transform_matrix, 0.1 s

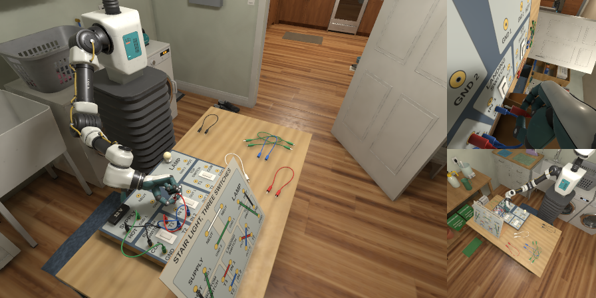R 624 -398 103, 87 -11 -47, 13 99 0, 1, tips 18 35 106, 19 56 108, 6 45 62, -10 44 55, -22 42 51. Base. Camera 1019 -761 830, -38 64 -67, 85 53 3
matrix: -0.471 0.128 0.873 0.624 0.064 0.992 -0.112 -0.398 -0.880 0.003 -0.475 0.103; gripper: 0.001; thumb: 0.018 0.035 0.106; index: 0.019 0.056 0.108; middle: 0.006 0.045 0.062; ring: -0.010 0.044 0.055; little: -0.022 0.042 0.051
base: 0.000 0.000 0.000

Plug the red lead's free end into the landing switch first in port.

matrix: -0.471 0.128 0.873 0.624 0.063 0.992 -0.112 -0.398 -0.880 0.002 -0.475 0.103; gripper: 0.000; thumb: 0.019 0.044 0.101; index: 0.020 0.047 0.103; middle: 0.006 0.045 0.063; ring: -0.010 0.043 0.056; little: -0.021 0.041 0.051
